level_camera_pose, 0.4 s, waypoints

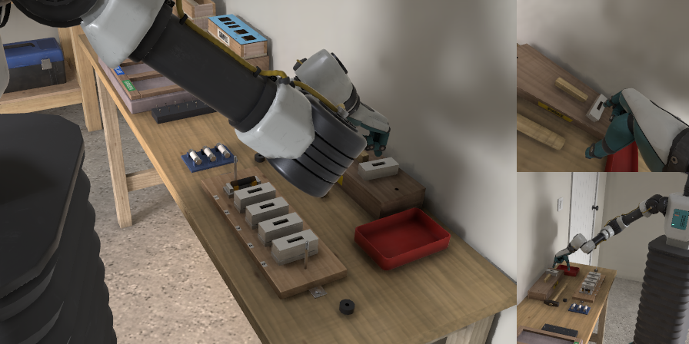R 204 597 966, 1 100 0, 90 -1 44, 61, tips 15 -6 124, 15 95 127, 6 44 74, -10 40 66, -22 39 59. Base. Camera 1504, 1 55 83, 100 -1 0
R551649491501600500590499544061t500500500i500500500m500500500r500500500l500500500 B500500500

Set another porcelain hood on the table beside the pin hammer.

R528651479500600500590500544062i500504499
